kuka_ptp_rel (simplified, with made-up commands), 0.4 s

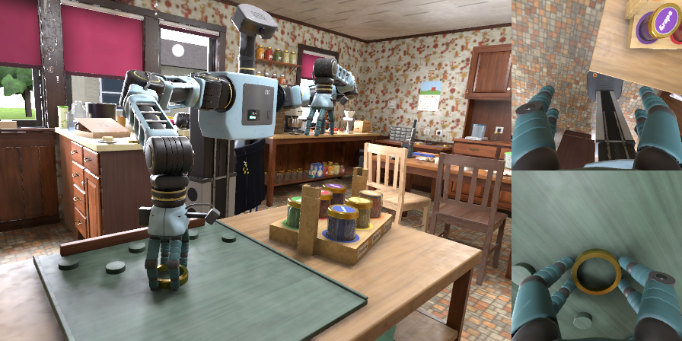R joints 79 85 -102 64 -80 68 -149, 376 -639 26, 0 1 -100, 60 -80 0, 60, tips 19 -38 131, 19 38 131, -19 39 131, -19 -39 131. L joints 104 43 -81 129 -70 98 -2, 320 101 258, 0 0 -100, 0 -100 0, 112, tips 19 66 131, 19 -66 131, -19 -66 131, -19 66 131. Torso joints 743. Base. Camera 835 -1031 340, -56 81 -19, 81 58 5

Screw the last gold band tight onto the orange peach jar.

R: PTP_REL {A1 0.62, A2 0.82, A3 0.54, A4 1.84, A5 -1.19, A6 0.73, A7 -0.81}
R: GRIP(40.2)
R: SET_thumb({thumb_x -0.3, thumb_y 16.5, thumb_z -2.5})
R: SET_index({index_x 0.0, index_y -22.8, index_z -4.4})
R: SET_middle({middle_x 0.0, middle_y -23.4, middle_z -4.5})
R: SET_ring({ring_x 0.0, ring_y 23.0, ring_z -4.4})
